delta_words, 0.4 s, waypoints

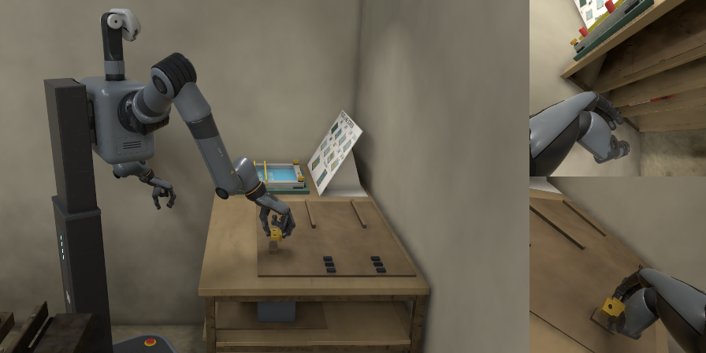R 40 652 1454, -1 100 1, 100 0 3, 28, tips 16 27 123, 26 71 125, 6 71 124, -14 42 57. L -414 809 2067, 0 100 0, -85 1 -52, 30, tips 17 -24 124, 26 -70 125, 6 -70 125, -13 -41 66. Base. Camera 1597, 0 31 95, 100 -1 0

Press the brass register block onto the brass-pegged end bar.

R up 1 away 1 close 15t504528490i499485496m500487496r500499500 L left 1 away 1 open 1t500500500i500500500m500500500r500500499 B500500584
